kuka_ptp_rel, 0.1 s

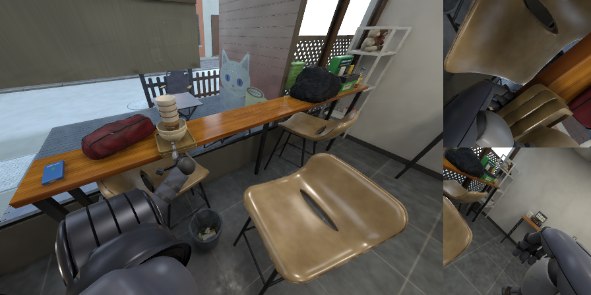R joints 23 37 30 131 51 -98 4, 475 -386 1219, 45 4 -89, 89 8 45, 46, tips 15 16 124, 21 77 126, 4 77 125, -13 78 122, -27 79 109. L joints -14 27 27 112 -23 -72 -122, 362 666 1026, 31 92 22, -7 -21 97, 59, tips 15 -8 125, 21 -82 125, 4 -82 125, -12 -82 121, -27 -83 109. Torso joints 785. Base. Head 45 38. Camera 111 61 1509, 56 56 -62, 71 -71 0

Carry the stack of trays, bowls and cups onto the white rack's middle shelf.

R: GRIP(46.1)
L: GRIP(54.4)
L: SET_thumb({thumb_x 0.0, thumb_y -1.1, thumb_z 0.0})
L: SET_middle({middle_x 0.0, middle_y -3.8, middle_z 1.1})
L: SET_ring({ring_x 0.0, ring_y 1.6, ring_z 0.0})
L: SET_little({little_x 0.1, little_y 1.5, little_z 0.1})
